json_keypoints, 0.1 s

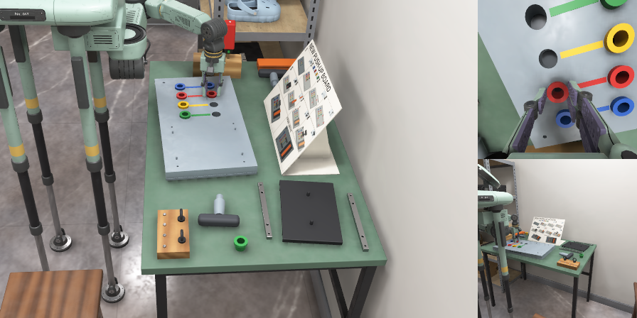R 514 113 61, 0 0 -100, -98 19 0, 36. Base. Camera 376 -1622 1197, 11 76 -64, 99 -10 6
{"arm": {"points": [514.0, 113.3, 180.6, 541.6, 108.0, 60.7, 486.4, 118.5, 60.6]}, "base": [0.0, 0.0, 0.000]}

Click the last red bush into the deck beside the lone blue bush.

{"arm": {"points": [514.1, 113.1, 183.6, 550.6, 106.3, 63.6, 477.5, 120.2, 63.7]}, "base": [-0.1, 0.0, 0.000]}
